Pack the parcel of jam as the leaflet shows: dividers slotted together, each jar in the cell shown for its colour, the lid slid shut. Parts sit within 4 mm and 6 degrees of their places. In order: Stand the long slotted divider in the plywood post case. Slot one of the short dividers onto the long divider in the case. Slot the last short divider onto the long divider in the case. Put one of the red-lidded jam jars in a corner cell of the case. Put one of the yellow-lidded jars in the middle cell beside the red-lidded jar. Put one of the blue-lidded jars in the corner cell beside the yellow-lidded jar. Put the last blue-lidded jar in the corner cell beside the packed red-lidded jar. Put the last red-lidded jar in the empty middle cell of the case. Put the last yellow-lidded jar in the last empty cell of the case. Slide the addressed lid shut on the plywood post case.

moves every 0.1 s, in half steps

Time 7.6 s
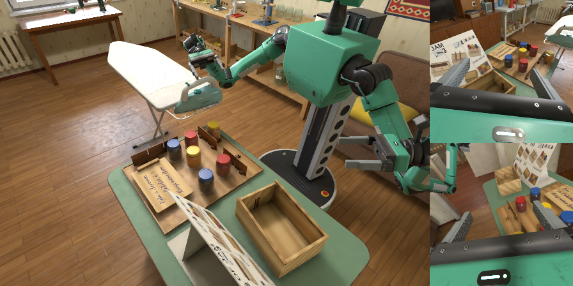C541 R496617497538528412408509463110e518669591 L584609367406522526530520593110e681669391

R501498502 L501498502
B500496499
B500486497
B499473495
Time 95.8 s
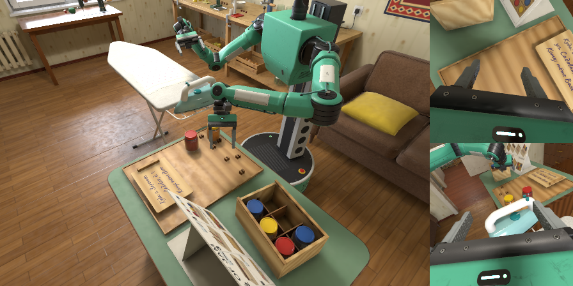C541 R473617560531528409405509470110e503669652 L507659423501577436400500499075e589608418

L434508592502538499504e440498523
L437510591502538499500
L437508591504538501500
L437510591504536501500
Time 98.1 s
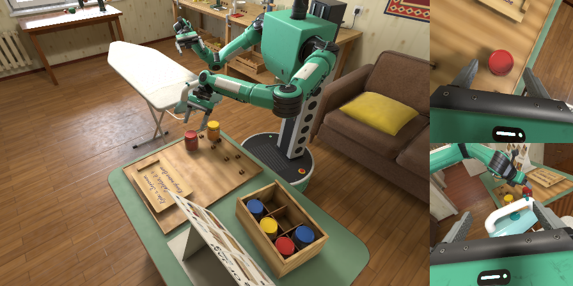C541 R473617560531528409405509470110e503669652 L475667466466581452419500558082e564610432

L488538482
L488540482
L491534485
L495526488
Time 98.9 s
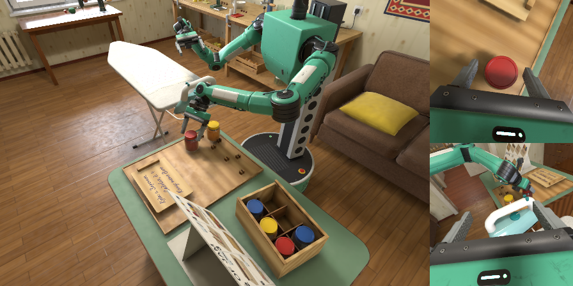C541 R473617560531528409405509470110e503669652 L471677462466581452419500558082e563616433

hold
hold
hold
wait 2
L502480499
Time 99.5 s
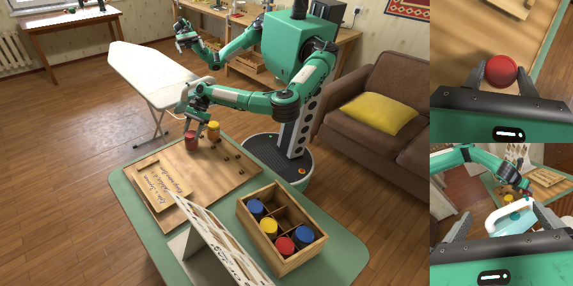C541 R473617560531528409405510470110e503669652 L472677462466581452419500558057e563616433

L502460499
L506430493499502502500e509464490
L517414484e522456481
L536424460498504501500e543464470
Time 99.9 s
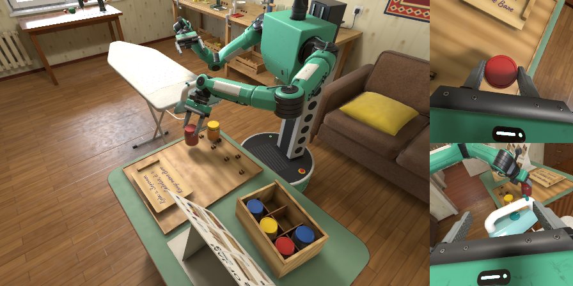C541 R473617560531528409405510470110e502670652 L473665460465581453419500559057e566609430

L551444439498508499500e570474454
L566458424500510500500e592482450
L569470419500510500500e600492452
Re501496498 L570472417499510502500e604490459
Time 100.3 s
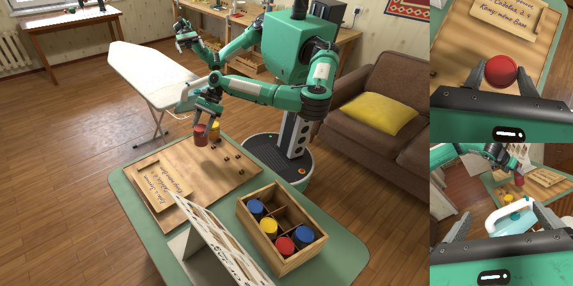C541 R473617560531528409405510470110e503669652 L486656445462581455424500565057e585605420

L569474419500510500500
L570474417498512499500
L569472419498512499500
L572474418500510500500
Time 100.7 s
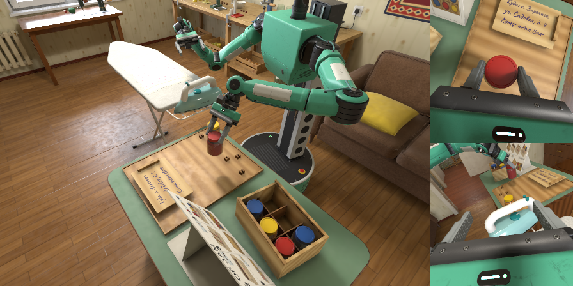C541 R473617560531528409405510470110e503669652 L499652429459581458429500570057e609604413

L572476418499510502500
L572478418498510501500
L571480420498510499500
L569484419500510500500
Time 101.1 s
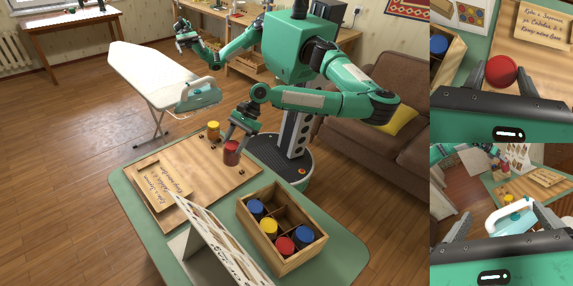C541 R473617560531528409405509470110e503669652 L516647408455581462436500577057e632604413

L571486420500510500500
L572486416498510499500
L572490418498510499500
L571494420498510499500
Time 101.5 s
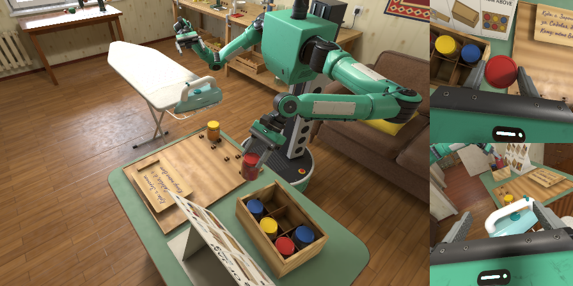C541 R473617560531528409405509470110e503669652 L531645390452581466442500581057e650605416

L571494420498510501500
L574496418499510502500e547508517
L574500418500510500500e540510515
L571502421498510499500e528506512
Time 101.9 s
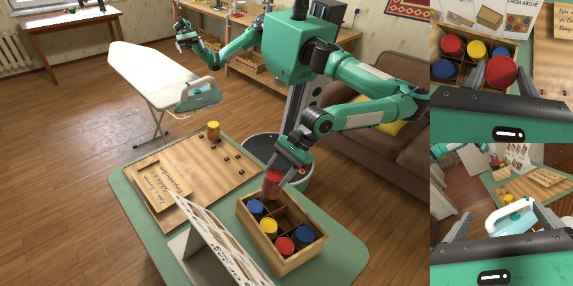C541 R473617560531528409405509470110e503670652 L547646371450581470449500586057e662606421

Re501498498 L565502428498510499500e520504510
L552502445498508499500
L532498465
L516498486498502499500
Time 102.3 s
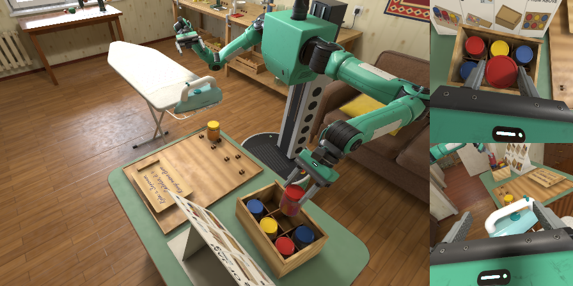C541 R473617560531528409405509470110e503669652 L558648358448581473454500589057e666607422

L504494499
L501494502500500500500
hold
L501496504
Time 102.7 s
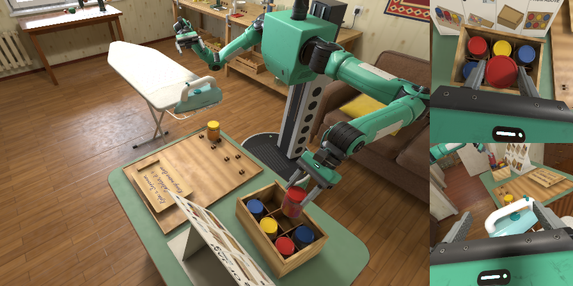C541 R473617560531528409405510470110e503670652 L558648358448581473454500589057e666607422

L502504507
L502516507
L503532505
L501544504
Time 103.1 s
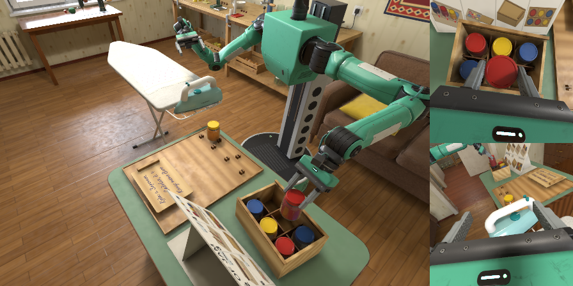C541 R473617560531528409405509470110e503669652 L558654358448581473454500589057e666607422

L501548504
L501550504
L503550503
L503550503
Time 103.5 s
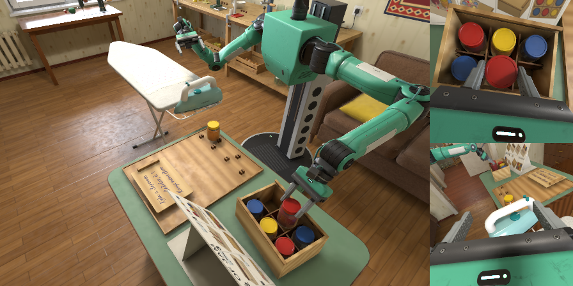C541 R473617560531528409405509470110e503669652 L558666358448581473454500589057e665606422

L503546503
L501542502
L501532502
L501522504
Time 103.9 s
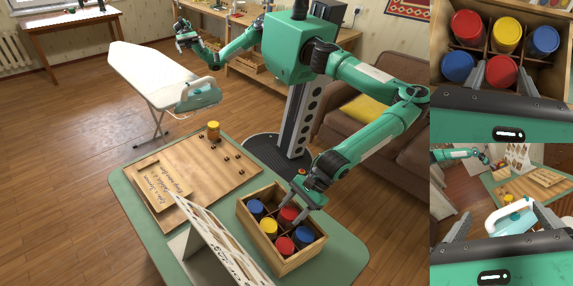C541 R473617560531528409405510470110e503669652 L558675358448581473454500589057e663606421

L503516505
L501512502
L501504502
hold
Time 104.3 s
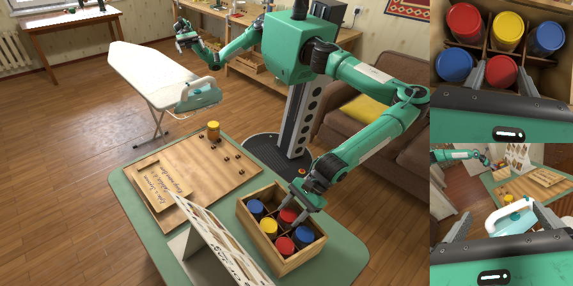C541 R473617560531528409405509470110e503669652 L558678358448581473454500589057e663606421

hold
L501500502500502500510
L501500502500502500504
L501498502500500500500
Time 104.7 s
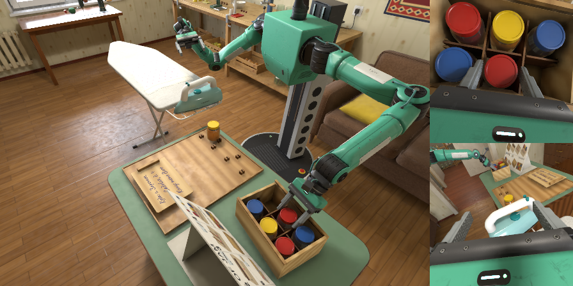C541 R473617560531528409405509470110e503669652 L558678358447581473455500589061e663607421

hold
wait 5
L499496504
hold
hold
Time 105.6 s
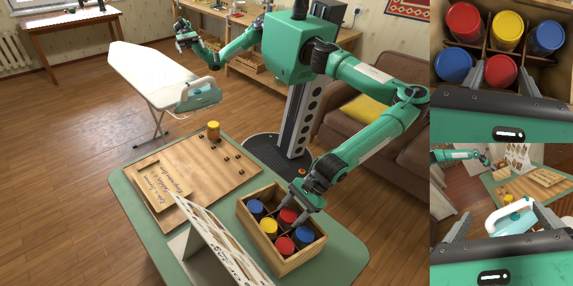C541 R473617560531528409405509470110e503669652 L558678358448581473455500589061e663607421

L501478504
L499458504
L497436512500498500500
L489424524499496502503
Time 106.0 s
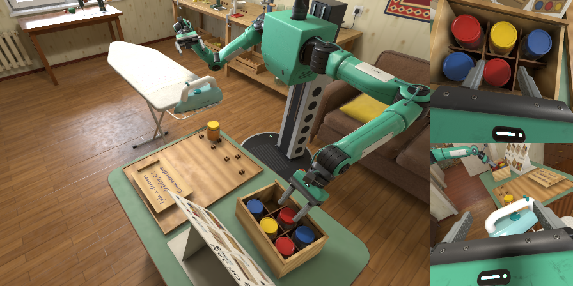C541 R473617560531528409405509470110e503669652 L557668360448581473454500589061e664606422

L476440550499494502500
Re501500498 L464464573499490502500e500506500
L454480587498488501500
L448486594497486503504
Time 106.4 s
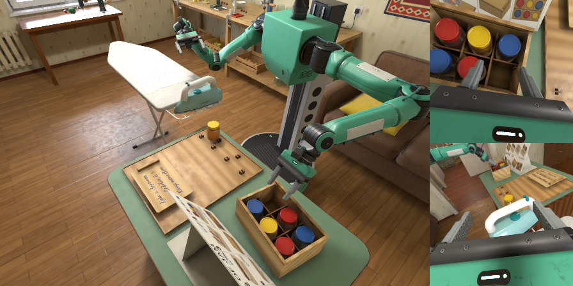C541 R473617560531528409405509470110e503669652 L549661376449580467447501585068e665607422

L449492600499486504500
L449490598499486504500
L447490600499486504500
L450492596499486502504
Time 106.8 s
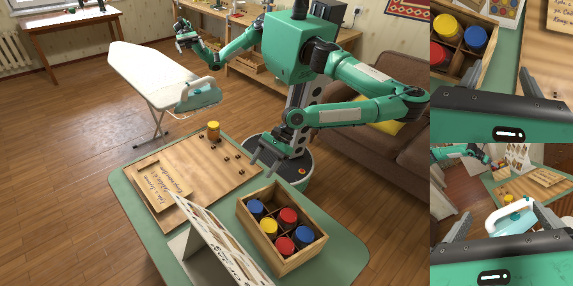C541 R473617560531528409405509470110e503669652 L537659397451578461438500578072e658606419

L451494599502486501500
L451496599504486499500
Re500500500 L450498601505486497500e405494477
L450500601508486494504
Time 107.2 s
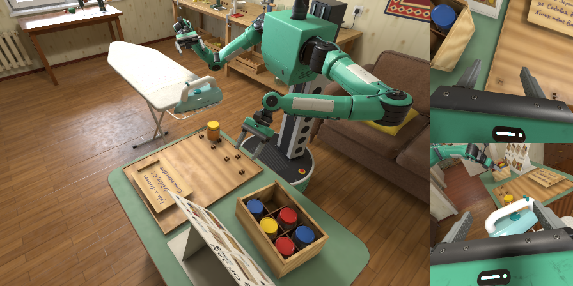C541 R473617560531528409405509470110e503669652 L526659418456579458430499571076e642606414

L450498603513486491500
L452504603515486490500
L454506604518486488500e377494503
L454506604521486485503e375492510
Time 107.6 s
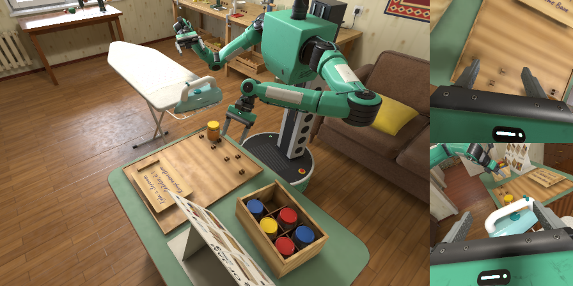C541 R473617560531528409405510470110e503669652 L516660440468587463422498563079e617605413

L453508606525486482500e377496517
Re497500497 L455510606528486481500e382498524
L456510602528488481500e393504528
L459510599528488481503e401508532
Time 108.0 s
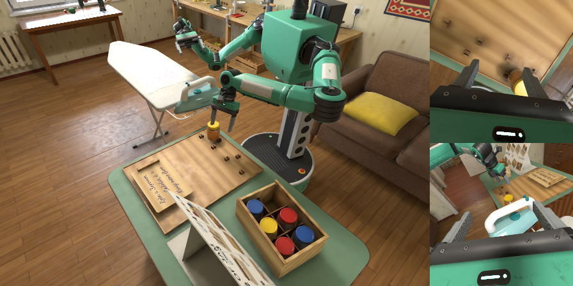C541 R473617560531528409405510470110e503669652 L507662459482596477417498555079e592604417

L463512594530488479500e413512533
L467510584530490481500e425516534
L474508566525492484500e443516528
L484504545517496490500e461510521
